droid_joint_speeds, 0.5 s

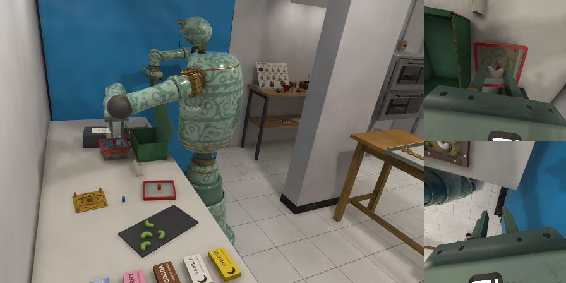R joints 112 69 -108 115 -118 101 -47, 422 -339 220, 1 0 -100, 88 -48 1, 31. L joints 76 51 -84 117 107 -105 40, 409 212 123, 0 0 -100, 87 50 0, 38. Torso joints 347. Base. Camera -213 1455 715, 11 -91 -40, -98 -16 10

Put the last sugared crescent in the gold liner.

[0.00, 0.00, 0.00, 0.00, 0.00, 0.00, 0.00, 0.72, 0.17, -0.76, -0.10, -0.46, 0.11, -0.09, 0.34, 0.67, 0.000, 0.000, 0.000, 0.000]
